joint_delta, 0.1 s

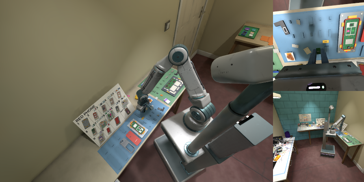R joints -10 35 41 127 -44 33 61, 338 277 71, 0 0 -100, -40 91 0, 15. Torso joints 531. Base. Camera -122 480 985, 58 -21 -79, -43 -90 -8

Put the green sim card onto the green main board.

R404505500490506504588498 B500500500
